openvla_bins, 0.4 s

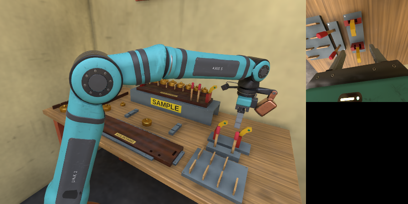R 365 81 691, -2 91 41, 52 -34 78, 72. Base. Camera 479, 1 -91 -41

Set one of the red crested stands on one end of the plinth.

133 147 131 128 133 129 167 128 128 128
